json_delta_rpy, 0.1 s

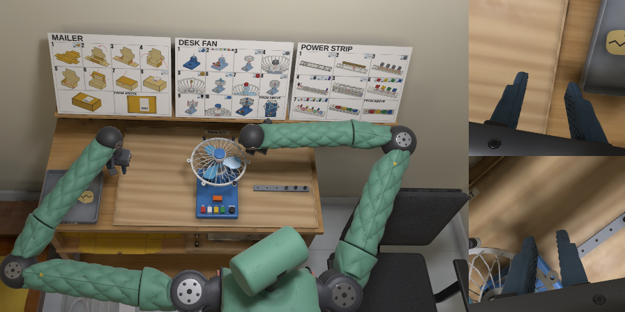R 637 9 235, 39 -18 -90, -44 -90 -1, 21. L 542 531 199, 0 0 -100, 10 99 0, 40. Camera -361 220 1762, 53 -7 -85, -2 -100 7

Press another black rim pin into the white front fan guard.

{"right": {"position": {"x": -8.5, "y": -15.2, "z": -14.8}, "rotation": {"roll": 0.3, "pitch": 0.7, "yaw": -0.4}}, "left": {"position": {"x": 0.1, "y": -0.1, "z": 0.0}}}
